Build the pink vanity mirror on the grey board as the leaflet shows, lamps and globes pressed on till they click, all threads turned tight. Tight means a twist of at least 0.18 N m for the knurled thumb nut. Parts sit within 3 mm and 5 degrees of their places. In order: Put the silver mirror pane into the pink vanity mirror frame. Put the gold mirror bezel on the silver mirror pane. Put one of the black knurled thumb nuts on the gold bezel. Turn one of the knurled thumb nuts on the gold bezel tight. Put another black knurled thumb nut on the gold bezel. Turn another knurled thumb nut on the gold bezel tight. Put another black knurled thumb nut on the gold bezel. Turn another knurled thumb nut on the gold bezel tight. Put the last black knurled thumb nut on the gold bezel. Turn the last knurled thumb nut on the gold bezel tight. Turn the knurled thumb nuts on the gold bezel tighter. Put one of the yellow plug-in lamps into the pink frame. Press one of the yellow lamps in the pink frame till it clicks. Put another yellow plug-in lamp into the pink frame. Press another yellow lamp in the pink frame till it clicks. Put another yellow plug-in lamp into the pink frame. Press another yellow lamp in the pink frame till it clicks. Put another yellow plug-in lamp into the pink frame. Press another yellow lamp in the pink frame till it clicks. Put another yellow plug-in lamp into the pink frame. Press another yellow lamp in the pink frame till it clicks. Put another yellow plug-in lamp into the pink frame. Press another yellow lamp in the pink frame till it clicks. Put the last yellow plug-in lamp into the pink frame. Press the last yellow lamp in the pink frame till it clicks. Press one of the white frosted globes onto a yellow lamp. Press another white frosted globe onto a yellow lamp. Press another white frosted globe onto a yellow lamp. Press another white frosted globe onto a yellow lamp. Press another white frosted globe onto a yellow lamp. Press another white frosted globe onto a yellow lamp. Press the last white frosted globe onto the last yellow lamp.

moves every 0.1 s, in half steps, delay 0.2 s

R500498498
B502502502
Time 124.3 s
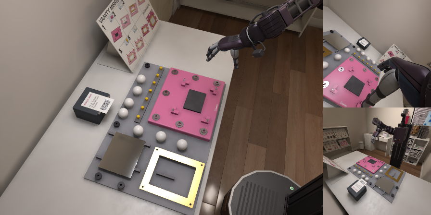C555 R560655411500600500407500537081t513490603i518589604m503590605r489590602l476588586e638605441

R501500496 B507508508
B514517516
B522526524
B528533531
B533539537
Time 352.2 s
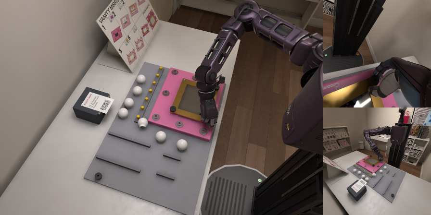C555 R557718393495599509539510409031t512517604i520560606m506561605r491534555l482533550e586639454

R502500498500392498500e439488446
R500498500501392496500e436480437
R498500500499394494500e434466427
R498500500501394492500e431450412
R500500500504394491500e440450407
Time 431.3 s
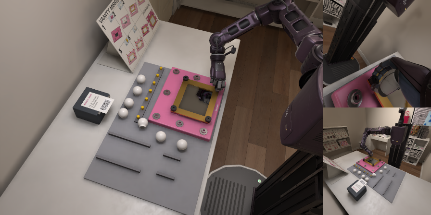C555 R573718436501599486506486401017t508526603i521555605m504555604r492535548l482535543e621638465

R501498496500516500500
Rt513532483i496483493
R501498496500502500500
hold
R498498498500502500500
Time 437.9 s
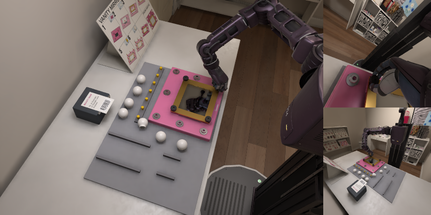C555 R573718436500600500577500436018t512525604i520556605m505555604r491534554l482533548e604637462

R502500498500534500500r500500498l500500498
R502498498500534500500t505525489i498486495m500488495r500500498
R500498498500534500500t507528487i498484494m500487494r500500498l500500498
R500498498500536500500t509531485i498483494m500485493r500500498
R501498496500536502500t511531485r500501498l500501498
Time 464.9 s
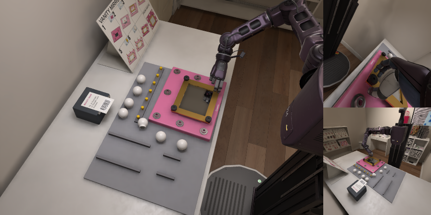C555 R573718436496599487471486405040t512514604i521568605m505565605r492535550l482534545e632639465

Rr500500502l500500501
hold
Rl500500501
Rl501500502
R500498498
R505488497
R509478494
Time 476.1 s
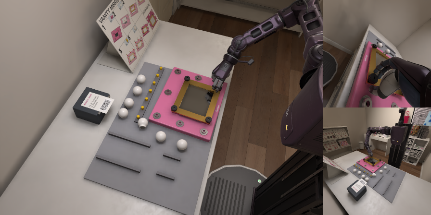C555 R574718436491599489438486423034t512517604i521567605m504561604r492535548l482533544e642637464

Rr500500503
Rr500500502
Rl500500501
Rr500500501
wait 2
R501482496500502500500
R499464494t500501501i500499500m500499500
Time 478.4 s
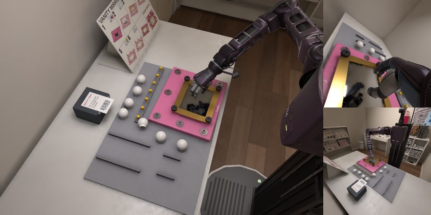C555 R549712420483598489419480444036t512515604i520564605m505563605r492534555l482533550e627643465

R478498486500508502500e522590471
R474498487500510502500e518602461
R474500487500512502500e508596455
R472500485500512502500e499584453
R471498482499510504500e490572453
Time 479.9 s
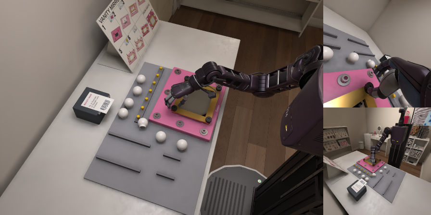C555 R523712405476597492407474472036t512515604i520564605m505563605r492534555l482533550e616700423

R502508498t500504500i500497500m500498500e506506491
R504520501t501514498i499493499m500493498r500500498l500500499e510514478
R506528503t501507499i500496499m500496499r500500499l500499500e512518468
R506530503t500498500i500501500m501502500r500500501e513516464
R504524501502500500500t499492501r500500501l500500501e509512471
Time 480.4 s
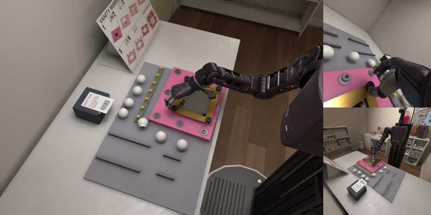C555 R523713405475597492407474472029t513519604i520561605m505561605r492534555l482533550e616701421

Rt499489503r500500501
Rt500495501
Rt499496501
Rt499499500i500499500m500499500
R500504500t500504500i500498500m499498500
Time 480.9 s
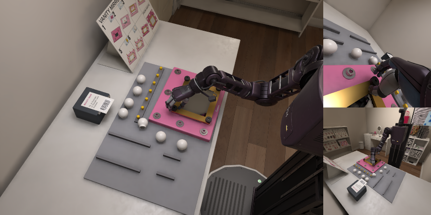C555 R524717405475597493408474472030t513519604i520561605m506562605r492534555l482533550e618704415

R500506502t501516496i499492498m499492498r500500498l500500498
Rt502525492i499488497m499488496l501500498
Rt503531486i498483495m500484494r500500497
Rt503530485i498484495m500485494l501500498
Rt502530485i498484495m500483494r500500498
R496500499500492500500m499483493r500500498l500500498
R496500501500480500500r500500498l500500498
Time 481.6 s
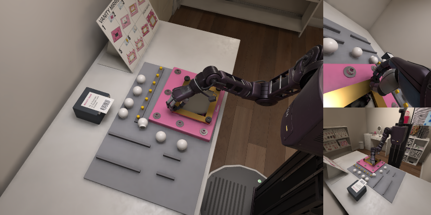C555 R525718406475597493408474472018t514527603i520556604m505558604r492534553l483533548e618704415

R496500501500472500500r500500498
R496500501500468502500
R496500501500468502500r500500498l500501498
R496500499500468500500
R498500500500476500500
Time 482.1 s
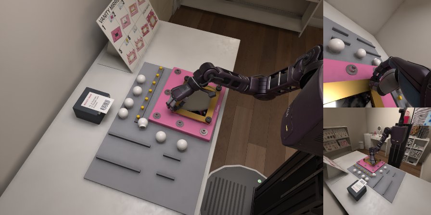C555 R524718406477597488414474456016t517527603i520556605m504557604r492534550l482533545e616701422

R498500500500486500500t495529485i498484494m501486494r500501499l500501499
hold
hold
R498500498500484500500t493529486r500501499
R498500498500472500500e480478529
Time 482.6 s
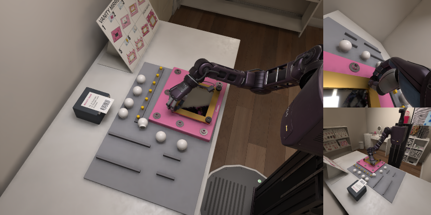C555 R524718406480597484422474442015t520528603i520556605m504556604r492534548l482535543e613698426

R498500498500478502500
R498500498500490502500t490529485r499501499
hold
hold
R498500498500486500500t488528485e490486519
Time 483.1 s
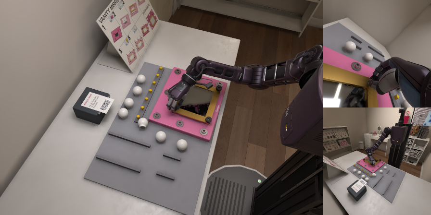C555 R524718406481597482431474433015t522528603i520556605m504555604r492535547l482535543e611695430

R498500498500476500500e482474529
R498500500502482500500t487528485
Ri498489496m501485493
R493498503500498502500
hold
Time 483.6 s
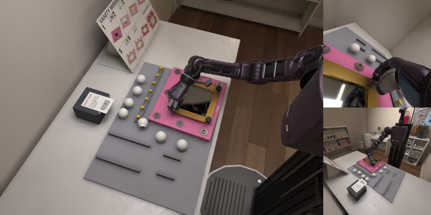C555 R525718406484597480438474426013t519529602i520553604m504556604r491536547l482535543e609692433

hold
R498500500500500500500
hold
hold
Rt493526487i500494499m497481492
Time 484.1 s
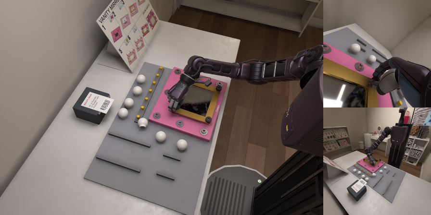C555 R525718405485597479439474425012t518530602i519552604m507557605r491536547l482535543e609692433

R491498502t495520490i499493498m497481492
Rt508516492i499493498m498488496
Rt508515492i499493497m498486494
Rt508515491i499494498m498486494
R498500500500500500500t507516490m499485493
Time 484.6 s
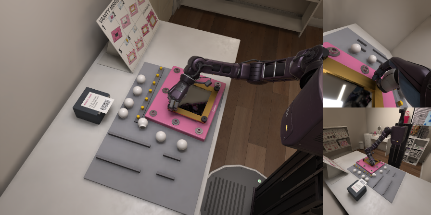C555 R525719405484597479439474425000t509545597i518540600m506550603r491536547l482535543e609692433

Ri499494498m501484493
R498500502t506516489m501484492
hold
Ri500493497
Rt505511492
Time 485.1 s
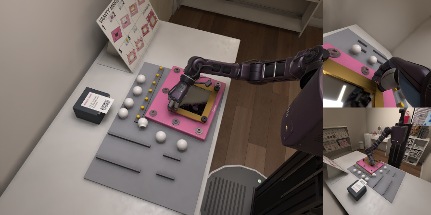C555 R525719404485597479440474424000t511549596i518539601m501547604r491536547l482535543e609692433

Rt504508495
Rt501502499i499499499
Rt500491506i501504502m503495497r500500501l500500501
Rt498471512i503517505m503508501r500498505l501498503
Rt498462512i502527506m503518502l501498506
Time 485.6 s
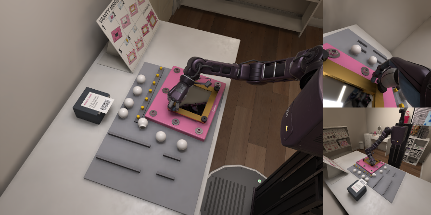C555 R525719404485597479440474424000t513558590i519535600m501545603r491536547l482535543e608692433

Rt498461510i502524504m502519502r500499507
Ri500516501m502517501
Rt500484502i499506500m501508500
R500504498t501487502m500501500l500500501
Rt501487502
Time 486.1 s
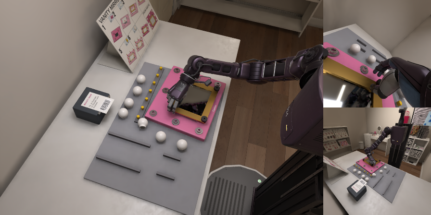C555 R525718406484597479439474425030t512522602i522564605m506566605r491534555l482533549e609692433

Rt502486502
Rt502486502i499500499m500499500
Rt502486502i499500500m500499500
Rt502486502
Rt500497500
Rt500498500
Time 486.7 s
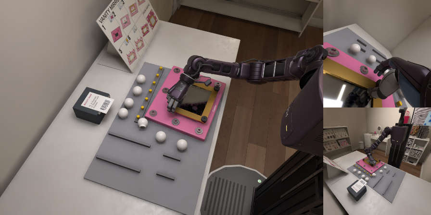C555 R525718406484597479439474425040t513512604i520565605m506565605r491534555l482533550e608692433

hold
Rt499499500
hold
Rt499499500
Rt499500501
hold
hold
Rt499500500
Rt499501500
Rt499501499
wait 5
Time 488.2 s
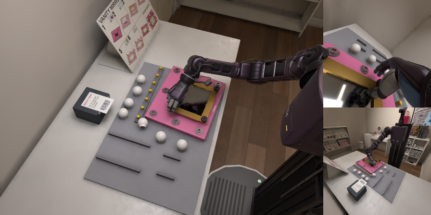C555 R525718406485597480439474425038t513514604i520565606m505565605r491534555l482533550e609692433

Rt499500500
hold
hold
hold
hold
hold
hold
Rt500500501
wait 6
Rt501499500
hold
Rt501498499
hold
hold
R498480500500502502500e499488514
R496456501e496476530
R496448501e493474529
R498454500t500501501e493476525
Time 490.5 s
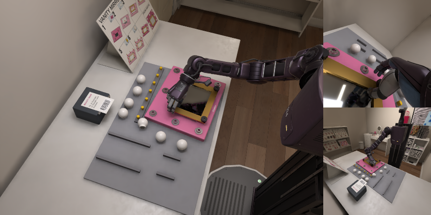C555 R524717406484597480439474425039t513514604i520565606m505565605r491534555l482533550e609691434

R500470498e497482516
R500488498
hold
hold
Rt500499500i500501500m500499500
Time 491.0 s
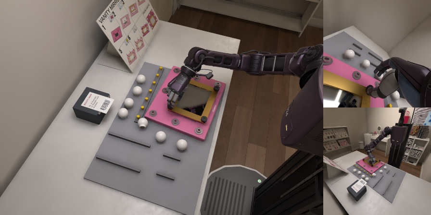C555 R524708406484597480439474425038t513514605i520565606m505565605r491534555l482533550e607686440

Rt499494501i498507501m499492497
Rt499485501i496516501m499479483
Rt499479499i495521499m499474466
Rt500481497i494517497m500482467
Ri497509497m500494477
Ri498503499m501498491
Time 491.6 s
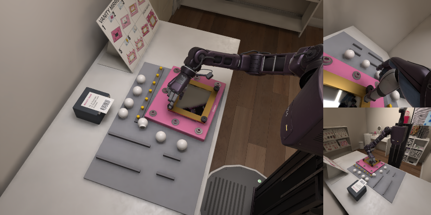C555 R524708406484596479439474425052t512497605i516583606m504540580r491534555l482533550e607686440

Rm501499494
hold
hold
Rm500500499
R498500510502504498500t500517501i499488501
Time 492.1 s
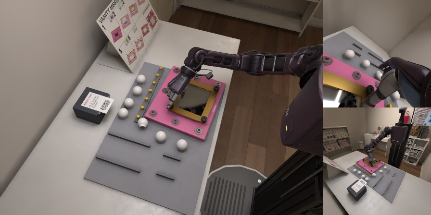C555 R524708406484596479439474425061t512489603i513588604m505537563r491534555l482533550e607686440

R493504529503510496500
R486506554505520495500i500488501
R479510578505528493500t500512500i500489500
R477512593506534489500t500514500i500488500
R476512597506534489500t500514500i500489500
R476512597508534489500i500489500
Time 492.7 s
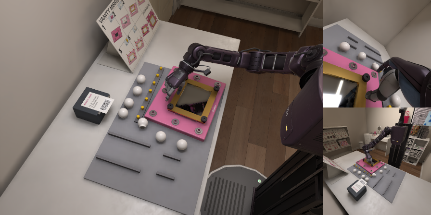C555 R521709417485598484428478434036t512507604i512574606m505537562r491534555l482533550e607684442

R475512599508536489500t501506499i501491499m500500499
R476510597508536489500t500501500i500495500m499500500
R475512599508536489500t501508498i502489497m500500499
R476512597508536489500t502521493i503477492m500500498r500500498l500500498
R476512595508534489500t500498500i500502500m500500501r500499500l501500500
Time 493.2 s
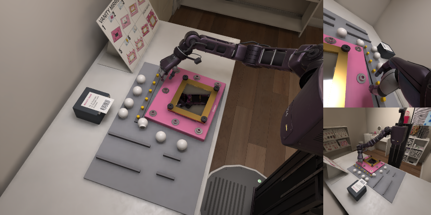C555 R515713444492599493409490459013t513521604i513558605m505537562r491534555l482533550e603679445

R478510583508530491500t499492502l500500501
R484506564507524493500i498514504r500500501l500500501
R491502539505516497500
R495500513
hold
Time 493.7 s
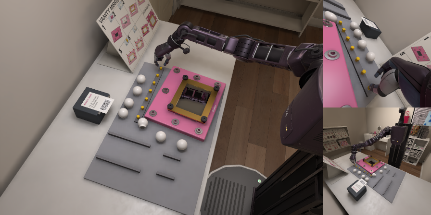C555 R510716468500600499401500485012t513522604i513557605m505536563r491533555l482533550e592671445

hold
hold
hold
R502498498
R502498500
hold
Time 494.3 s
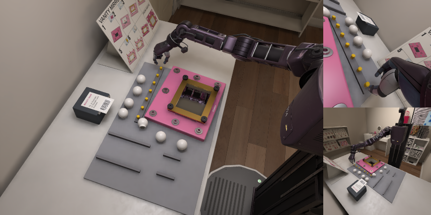C555 R509716470500600500401500488015t512520604i513558605m505537563r491534555l482533550e591670445

hold
hold
R503516496
R505534495
R503542494
R501538496
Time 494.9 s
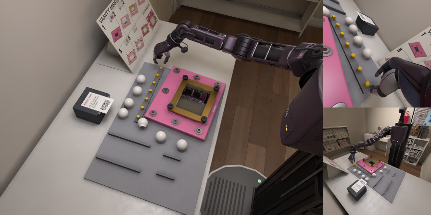C555 R509718470500600500401500488015t512520604i513558605m505537563r491534555l482533550e590670444

R501524496
hold
hold
Rt500505500i500496500
hold
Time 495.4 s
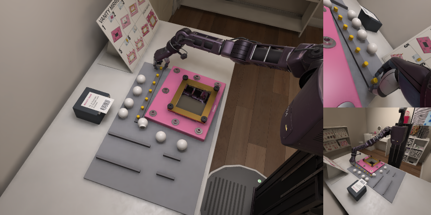C555 R509726470500600500401500488015t512520604i513558605m505537563r491534555l482533550e589672442

Rt500505500i500495500
Rt500504500i500495500
Rt500504500i500495500
Rt500504500i500495500
Rt500504500i501495500
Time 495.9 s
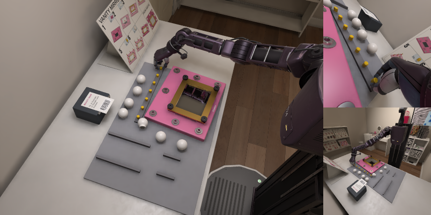C555 R509726470500600500401500488006t513526604i513552605m505536563r491534555l482533550e589672442

Rt501503499i501496499m500500499
Rt501510497i502490496m500500498r500500498l500500498
Rt502517494i503484493m500500497l501500498
Rt502518493i503484493r500500497
Rt501518493i502483493m500500497l501501498
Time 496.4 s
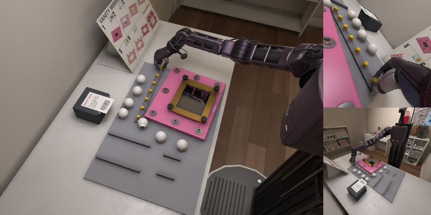C555 R509726470500600500401500488002t513528605i514549605m505537562r491534554l482533549e589672442

Rt502518493m500500497r500500498
Rr500500498l500500498
Rt503517494m500500497r500500498l500500498
R503494496
R507476497500498500500m500500498r500500498l500501498
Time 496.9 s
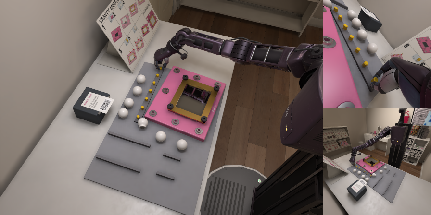C555 R509726470500600500401500488001t512529604i513549605m505537557r491534551l482533546e589672442

R515458495500494500500m500500498r500501498
R546452482500482500500
R577458470500470500500
R596468465500464500500m500501498r500501499l500501499
R598476463500462500500
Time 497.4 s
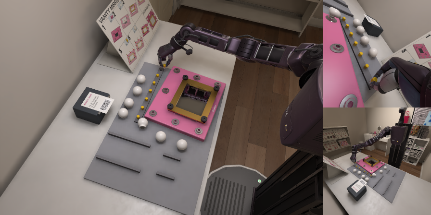C555 R513719468500600500402500482001t513529604i513549605m505537555r492534549l482534544e596673446

R596486463498462500500e590488531
R596494463498460498500e586478528
R598498463498460498500
R596498463498462500500
R596500463498462500500
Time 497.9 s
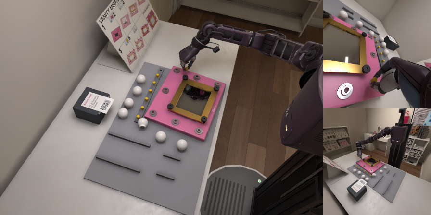C555 R541714458500600501415501448002t513529604i513549605m505538553r492535548l482535543e621672455

R598500463498460500500
R596500465498460498500
R590498466498462498500
R572498473498470500500
R553500479500480500500e534468502
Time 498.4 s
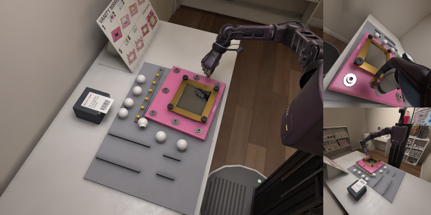C555 R566714449500600501438501422002t513529604i513549605m505538553r492535548l482535543e642662458

R528500489500488500500e518486499
R509500496t502515495i502486495r500501499e504496501
Rt501509497i501491497
Rt501508498i501493498
Ri501492497
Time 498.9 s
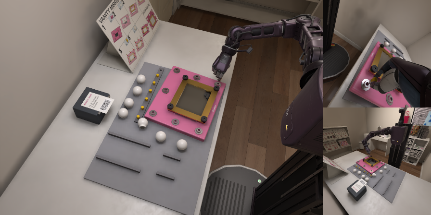C555 R576713445499600501449500414002t513529604i513549605m505538553r492536547l482535543e649654459

hold
R500504500496500499500m500500501
R498512500492500499500
R496516499490500498500
R496518497492500499500
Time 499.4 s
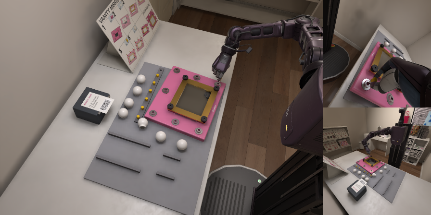C555 R576714446500600499449499414003t513528605i513549605m505538553r492536547l482535543e649655459

R498516498494500499500
R500514498
R500512500
hold
hold
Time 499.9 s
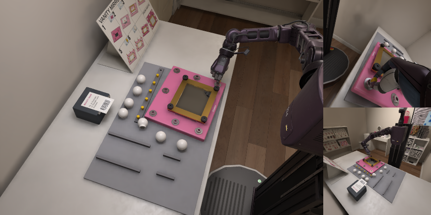C555 R576718445501600493449494414003t513528605i513549605m505538554r492536547l482535543e647660458

hold
hold
R498500498
R498502498t501507498i501493498
Rt500502499i500498499
Rt500499500i500501500
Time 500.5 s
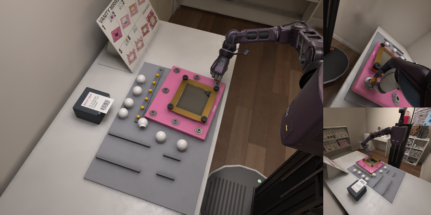C555 R575719446501600493449495414003t513528605i513549605m505538554r492536547l482535543e647661458

Rt500497500i500503500
Rt500495500i499505500
hold
Rm500500502r500499502l500499502
Rt500499500i500501500m500498504r500498503
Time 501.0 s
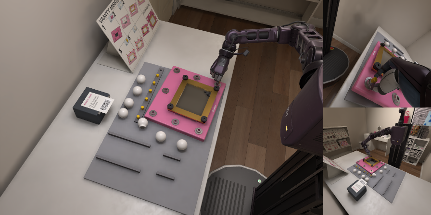C555 R575719446501600493449495414009t513524605i513553605m505538554r492536547l482535543e647661457

R500498498502500500500m500499503r500498505l501498505
R500490498506500501500t500501500m500498504r500499503l500500503
R501482496508500501500m500499503l500500503
R501478494510500502500m500499503r500500502l500500501
R499478494510500502500m500500502l500500501
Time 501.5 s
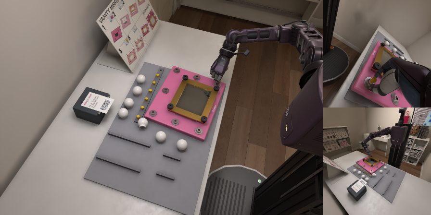C555 R575718446500600496449497414010t512523605i513555605m505536558r492534552l482534547e647660458

Rm500500502l500500501
Rr500500502
Rm500501501
Rt500505500i500495500m500502502r500500502l501499501
R500498498
Rt500505500i501495500m500501501
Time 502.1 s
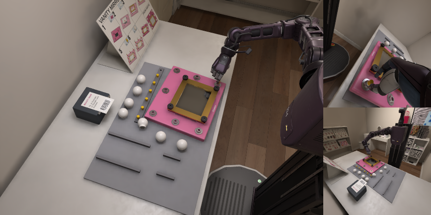C555 R576715445499600501449500414009t513524605i513555605m505535561r492534554l481534549e649655459

Rt500505500i501494500
Rt500505500i501495500
Rt500505500i500494500
Rt500505500i501494500
Rt500504500
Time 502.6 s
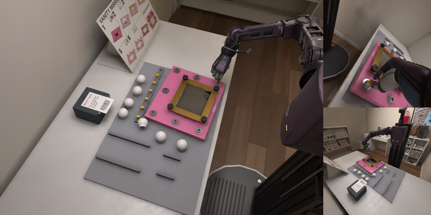C555 R576715445499600501449500414000t513531605i514548606m505537562r492534556l482533550e649655459

R498504498t500507498i501493498m500500499r500500499
R498510498t501514494i502486494m500500497r500500498l500500498
R498514498t501506498i501493498r500500497
R500516498t501508497i501491496m500500497
R500522498i500492497m500500497r500500498l500500498
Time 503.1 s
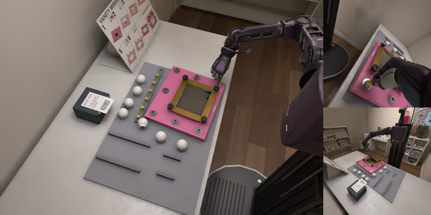C555 R575716445499600501449500414000t512535604i515543606m505537561r492534555l482533549e648656459

R500528498m500500498r500501498
R500528500l500501499
hold
R500528498
hold
